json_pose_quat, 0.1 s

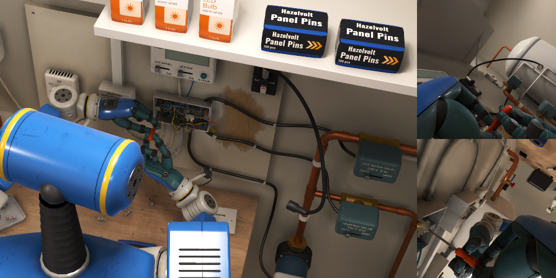R 596 -78 292, 24 18 95, 17 96 -23, 0, tips 15 38 124, 16 56 126, 6 44 63. L 624 -77 299, 4 -79 -61, 10 61 -78, 5, tips 15 -33 124, 16 -60 125, 6 -45 62. Camera -590 -215 1515, 70 0 -71, 6 -100 6
{"right": {"position": [0.596, -0.078, 0.292], "rotation": [0.984, -0.104, 0.112, -0.097], "gripper": 0.000, "thumb": [0.015, 0.038, 0.124], "index": [0.016, 0.056, 0.126], "middle": [0.006, 0.044, 0.063]}, "left": {"position": [0.624, -0.077, 0.299], "rotation": [0.042, 0.037, 0.897, -0.439], "gripper": 0.005, "thumb": [0.015, -0.033, 0.124], "index": [0.016, -0.060, 0.125], "middle": [0.006, -0.045, 0.062]}}

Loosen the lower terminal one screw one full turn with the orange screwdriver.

{"right": {"position": [0.598, -0.079, 0.291], "rotation": [0.983, -0.103, 0.114, -0.098], "thumb": [0.020, 0.072, 0.107], "index": [0.023, 0.019, 0.105]}, "left": {"position": [0.622, -0.078, 0.300], "rotation": [0.048, 0.047, 0.930, -0.362], "index": [0.015, -0.061, 0.125], "middle": [0.006, -0.045, 0.064]}}
